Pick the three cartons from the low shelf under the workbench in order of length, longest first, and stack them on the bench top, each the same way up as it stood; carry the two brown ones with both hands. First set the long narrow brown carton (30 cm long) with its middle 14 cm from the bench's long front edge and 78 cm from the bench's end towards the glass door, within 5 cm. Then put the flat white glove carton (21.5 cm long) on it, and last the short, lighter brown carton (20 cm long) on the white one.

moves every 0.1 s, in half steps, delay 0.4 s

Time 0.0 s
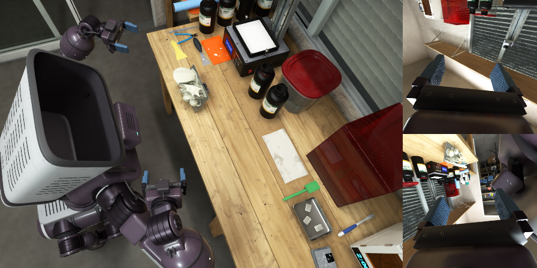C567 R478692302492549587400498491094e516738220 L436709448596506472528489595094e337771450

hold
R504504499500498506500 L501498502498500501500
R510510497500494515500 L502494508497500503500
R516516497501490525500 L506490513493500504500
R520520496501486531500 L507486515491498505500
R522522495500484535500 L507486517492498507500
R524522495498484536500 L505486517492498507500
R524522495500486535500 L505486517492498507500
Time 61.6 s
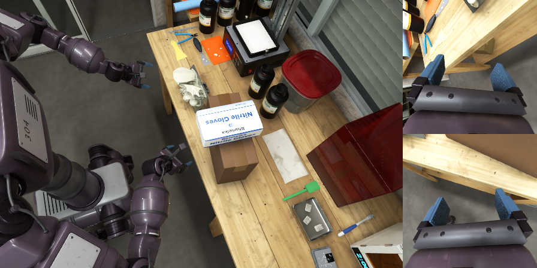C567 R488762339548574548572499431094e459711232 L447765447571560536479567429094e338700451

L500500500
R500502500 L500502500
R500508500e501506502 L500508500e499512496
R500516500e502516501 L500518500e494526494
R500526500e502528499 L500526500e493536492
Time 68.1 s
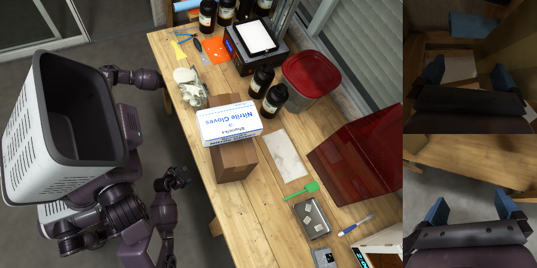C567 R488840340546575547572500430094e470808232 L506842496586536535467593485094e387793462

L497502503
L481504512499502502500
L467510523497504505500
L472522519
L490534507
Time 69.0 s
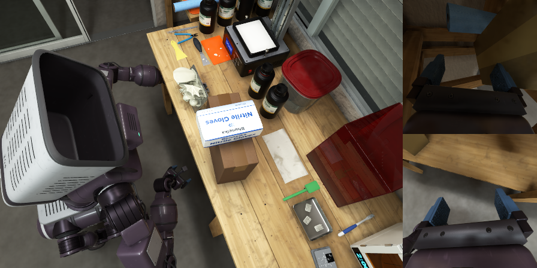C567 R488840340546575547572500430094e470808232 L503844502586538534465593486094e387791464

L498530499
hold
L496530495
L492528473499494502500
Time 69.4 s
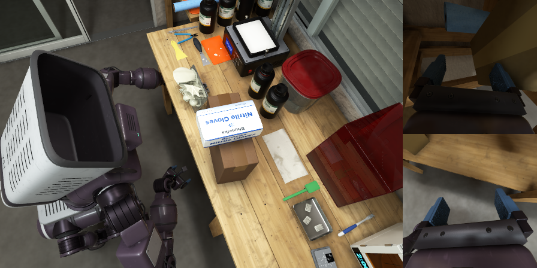C567 R487840340546575548572500430094e470807232 L503847502587537533466593486090e388795460

L486526448499488502500
L480524420499482502500e468522472
L478522406497478503500
L479522396497476503500
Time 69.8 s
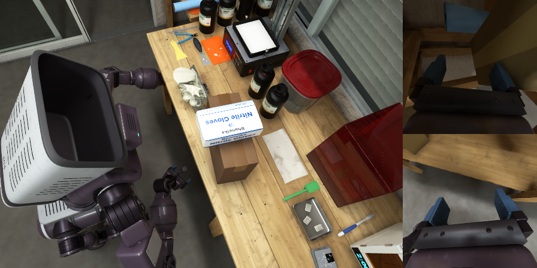C567 R487841340546575548572500430094e470808232 L503847502587537534466593486090e388795460

R504500505 L481522397497474503500
R512506517501500504500 L483522405497476503500
R521512533504502507500 L484520413496476501500
R536520556508504512500 L488520426496478501500
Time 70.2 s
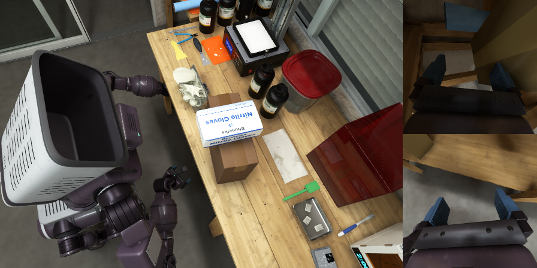C567 R487840340546575548572500430094e470808232 L499847487581536546468593482091e383798456

R545526572509504516500 L491520436495480504500
R550528583511506515500e534518571 L493520442495482504500
R550528583511506515500e535516573 L490520440497482503500
R552528582512504517500 L493520442496482501500
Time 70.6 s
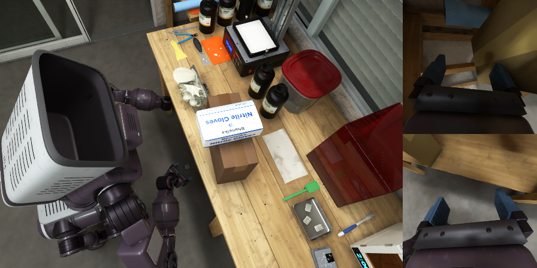C567 R490842345544575549571504430094e472809235 L496847470571536560473593477091e379807444

R552528582512504517500 L493520444496480501500
R552528582512506517500 L495518443495480504500
R550528581512506517500 L495518443495480504500
R546526576509504516500 L496512447494480502500
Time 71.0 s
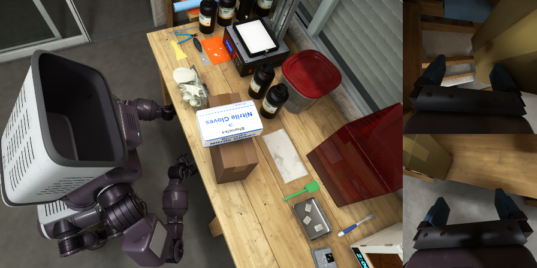C567 R501848361538576553567517428094e478813249 L494847459562536570476593473091e380814432

R541524567509504514500e526494563 L495504456494482502500
R529518546 L486488483489488499500
R514514525503502503500 L476476518484494495500e477492513
R503514518 L458478555476496489500
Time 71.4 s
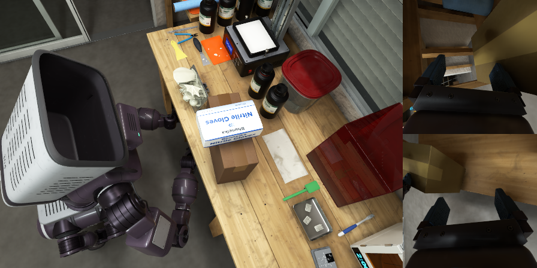C567 R512854378531575558561532427094e483815264 L493847449551536578480593470091e383819420

R504522520 L444498578469498487500
R503524522 L437508586464498486500
R503524524 L437508588464496484500
R505524524 L437508586464496484500
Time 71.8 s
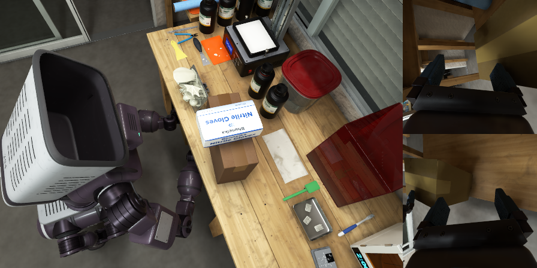C567 R517857387528575560557537427094e487815274 L489844449546542578485591461094e383821416

R505524524 L437508586464496484500
R503520518 L444508576469496487500
R503516516 L456506562474496489500
R500510508 L475504535486498494500
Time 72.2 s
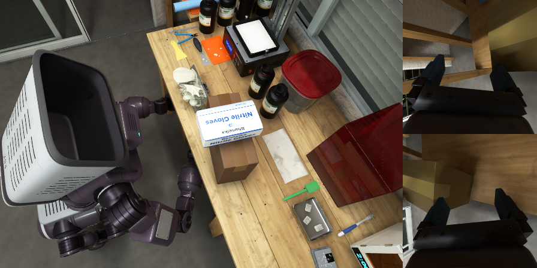C567 R518862392528575560558537427094e486815280 L477845467550555567496579439094e370814425

R501506502 L489502512
hold
hold
L500502500
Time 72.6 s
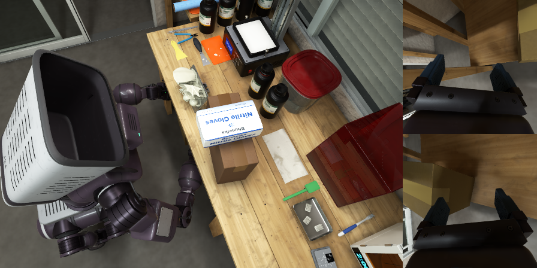C567 R519865396528575560558537427094e486815285 L466846481554563556505564423094e359804435

hold
L500504500
L500504500
hold
hold
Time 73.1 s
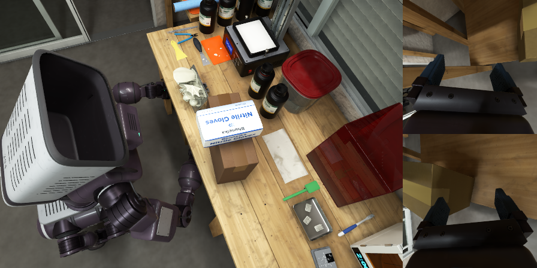C567 R519866396528575560558537427094e486815285 L466846482554563556505564423094e358803436

R501506502 L508510500491500497500
R500510506 L517522501479498492500
R502512512 L526534503471498488500
R502510514 L530538501467498487500
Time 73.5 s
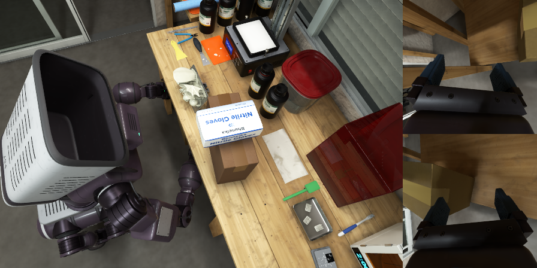C567 R519866396528575560558537427094e486815285 L466846482554563556505564423094e358803436

R504512511 L532538501466496485500
R502512512 L532538501464496486500
R502514512 L531540499464496486500
R502512514 L532538501464496486500
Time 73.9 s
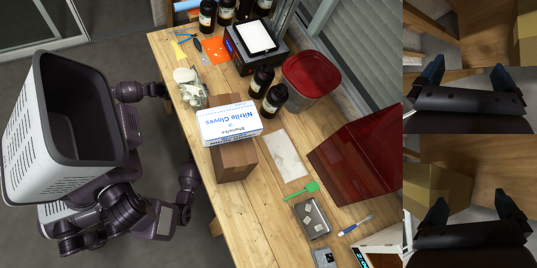C567 R519867397528575560558537427094e485815287 L470851482557567546509551414094e361803438

R504514511 L531538499464498486500
R504512513 L532536501466498485500
R502512514501500502500 L532536501466496485500
R502512514 L531536499464496486500
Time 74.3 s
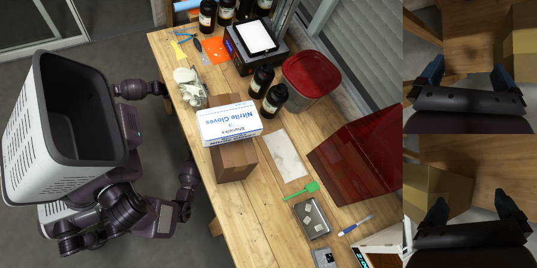C567 R520870400528575560558537427094e485815290 L477859482564571531516526405094e367803443

R501512516 L530530497469498488500
R496510522 L527524492474498491500
R488506531 L522514476484498495500
R484500536498502501500e495494537 L519504465
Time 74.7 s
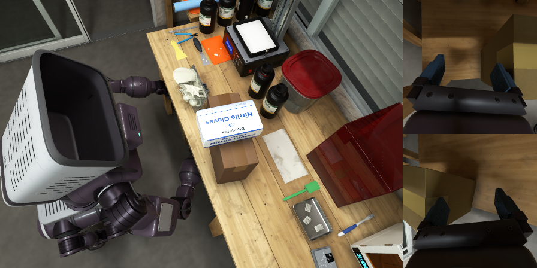C567 R520873403527575560557538427094e485814294 L484867482571569515520500402094e374800451

R485488534 L514490462
R481476535500498500500 L516480464
R479464534 L517468468
R479458534 L518464471
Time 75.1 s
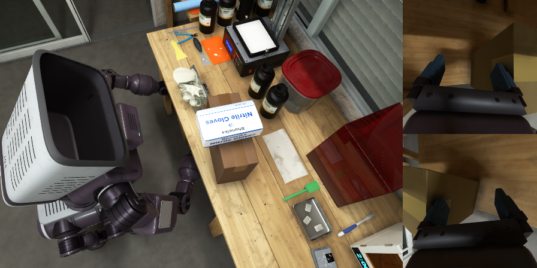C567 R520874408528575560557538427092e484814300 L489871480575566505521484404092e382796458

R478468532 L517478474
L517492474
hold
hold
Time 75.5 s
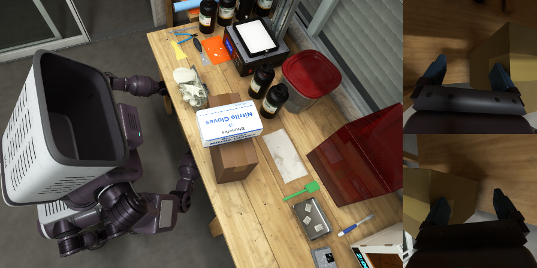C567 R520871408529576558555536425088e485813301 L489867478574567506521486403088e380798455

R469480516504494501500 L507490456
R460470498504492501500 L495480437496498495500
R449458476504490501500 L479468412496494495500
R441452464504490501500 L469458399497492497500
R436450455505488503500e493510429 L464454390495492497500
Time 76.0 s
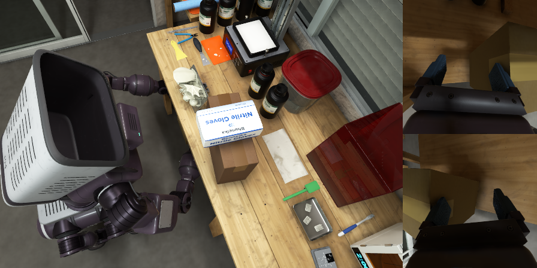C567 R520869408529576558555536425088e485813300 L489865478574567506521486403088e379798455

R435446453505488503500e495504430 L464452390494494495500
R435448453504488501500e492502431 L464452390496492495500
R433450452504488501500e488500435 L462450390496492495500
R430452455504488501500 L459452393496492495500
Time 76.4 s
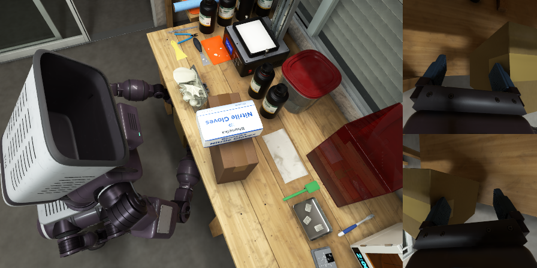C567 R515863398528577558557535426088e484816288 L482860467573567508524486404088e367802444

R423452461505488503500 L452454400494494495500
R406454472 L438454414494494495500
R391454485504492501500e456512478 L426454429
R378456491504492501500e450516488 L416458438496496495500
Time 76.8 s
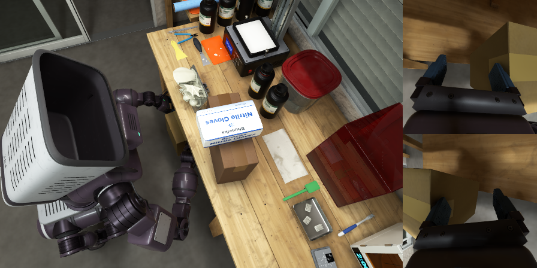C567 R506854383525576560561536429088e483816269 L470851449573567512529486405088e353805427

R381458495504490501500 L417458442
R393464499 L432464448494496495500
R414470505 L453470456
R441482514503494503500 L483482465
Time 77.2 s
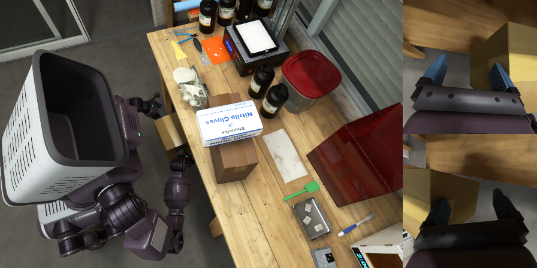C567 R492845371523576561563536431087e476816257 L454842436573567514532486406087e336799412

R464490519 L506490473
hold
R476496524
hold
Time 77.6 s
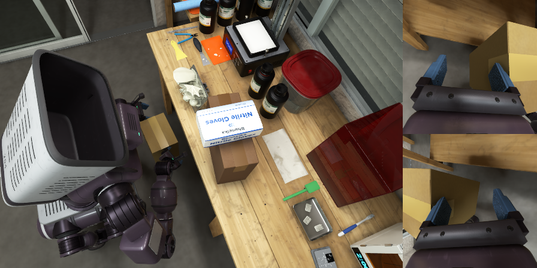C567 R475839366522576561564536432087e467818252 L436836430573567515533486407087e321783404

R479492525 L521492479
R479486525504494501500e485500519 L523484478e511516480
R480476525e473494521 L523476478498498494500e511512480
R480468525e469486520 L523468478e509506481
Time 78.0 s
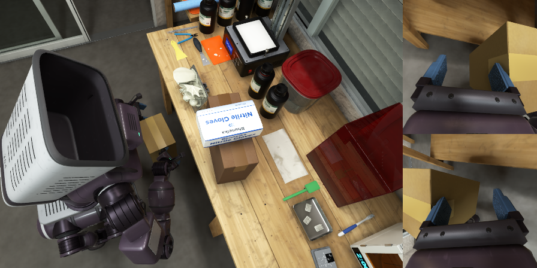C567 R473838366522576561564536432087e466818252 L434835429573567515533485407087e319781404

R479464525e471480521 L523464478496498495500e509502483
R479456525504494501500e475470520 L523454478e508498485
R479448525e477464522 L520448477e505496484
R479442525e478460524 L520442477496500495500e505494484
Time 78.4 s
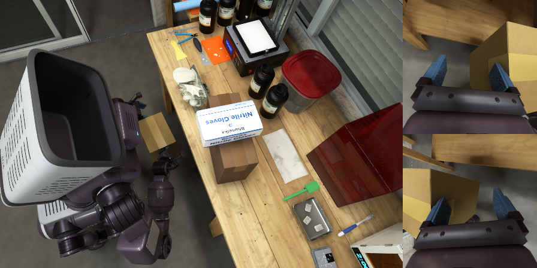C567 R474835366523576561565535432087e464817252 L435832430573567516533486407087e319781404

R479440525504494501500e480458523 L521440479e506494486
R476444524e481458520 L520442477496498495500e508494485
R479450525e483456520 L520450477496498495500e508496485
R477450526502494501500e485454519 L518450478e508494485
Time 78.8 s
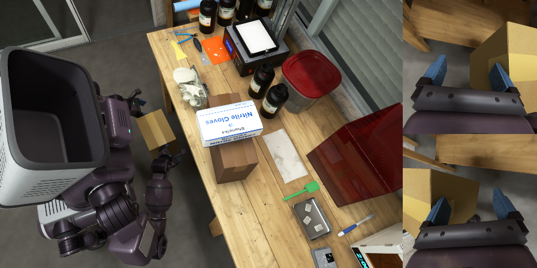C567 R475826366524575562565535432087e459810253 L436823430574566516533486407087e319777404

R477450526e487452519 L518448478e510494484
R474450525e487452519 L518450476e510494484
R476456524e486452517 L518454476e510494484
R474454525e486452517 L518454476e510492484
